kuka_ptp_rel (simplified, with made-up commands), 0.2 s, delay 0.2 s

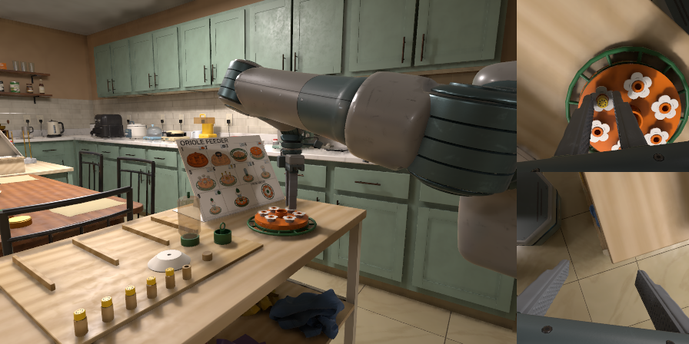R joints 106 59 -93 101 -71 89 -41, 586 -336 1008, 3 23 -97, 99 -11 0, 97. L joints 104 8 -112 76 -72 75 -52, 670 -11 881, 0 0 -100, -91 42 0, 28. Torso joints 618. Base. Camera -90 626 1154, 82 -55 -17, -56 -83 0

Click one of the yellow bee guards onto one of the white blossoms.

L: PTP_REL {A1 0.90, A2 1.48, A3 0.03, A4 3.45, A5 -0.18, A6 -0.36, A7 1.78}
